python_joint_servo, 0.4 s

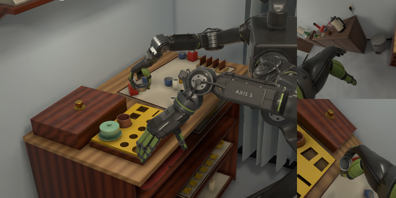R joints 54 43 -54 100 40 -81 55, 552 -223 912, -5 6 -100, 98 -16 -6, 47, tips 15 14 125, 24 76 125, 5 76 125, -10 42 56, -22 42 51. L joints 60 113 -47 122 84 -67 41, 341 489 1097, 0 0 -100, -92 -38 0, 96, tips 15 12 123, 21 -106 124, 4 -106 125, -13 -107 122, -28 -104 102. Torso joints 423. Base. Camera 185 1368 1750, 18 -86 -49, -98 -18 -6
right.servo_j([0.939, 0.758, -0.935, 1.748, 0.704, -1.417, 0.964])
right.gripper.move(0.047)
right.move_thumb(0.015, 0.014, 0.125)
right.move_index(0.024, 0.076, 0.125)
right.move_middle(0.005, 0.076, 0.125)
right.move_ring(-0.010, 0.042, 0.056)
right.move_little(-0.022, 0.042, 0.051)
left.servo_j([1.052, 1.966, -0.822, 2.133, 1.469, -1.177, 0.711])
left.gripper.move(0.096)
left.move_thumb(0.015, 0.012, 0.123)
left.move_index(0.021, -0.106, 0.124)
left.move_middle(0.004, -0.106, 0.125)
left.move_ring(-0.013, -0.107, 0.122)
left.move_little(-0.028, -0.104, 0.102)
torso.move(0.423)
base.move(0.000, 0.000, 0.000)

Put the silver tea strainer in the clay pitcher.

right.servo_j([1.003, 0.506, -0.995, 1.622, 0.625, -1.464, 0.990])
right.gripper.move(0.033)
right.move_thumb(0.018, 0.047, 0.116)
right.move_index(0.022, 0.060, 0.122)
right.move_middle(0.006, 0.061, 0.121)
right.move_ring(-0.010, 0.043, 0.056)
left.servo_j([1.053, 1.967, -0.822, 2.133, 1.470, -1.177, 0.710])
